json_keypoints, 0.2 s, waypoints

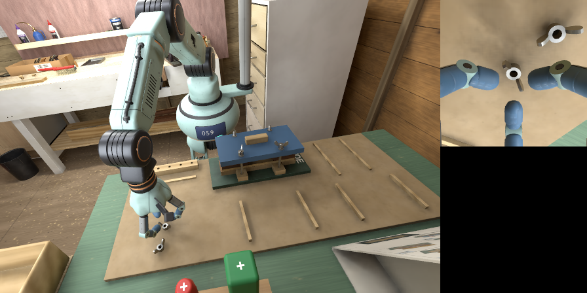R 574 -173 42, 0 0 -100, 7 -100 0, 31, tips 0 -23 133, 20 11 133, -20 12 133. Base. Camera 918 -15 522, -79 4 -61, 14 98 -11
{"arm": {"points": [574.0, -173.0, 162.0, 571.6, -147.8, 42.0, 575.4, -198.2, 41.9], "thumb": [0.0, -23.2, 133.0], "index": [20.1, 11.4, 132.9], "middle": [-20.3, 11.8, 132.8]}, "base": [0.0, 0.0, 0.000]}

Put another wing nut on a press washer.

{"arm": {"points": [574.7, -173.8, 149.0, 572.4, -148.6, 29.0, 576.1, -198.7, 28.9], "index": [20.0, 11.3, 132.9], "middle": [-20.4, 11.3, 132.9]}, "base": [-0.1, -0.1, 0.000]}
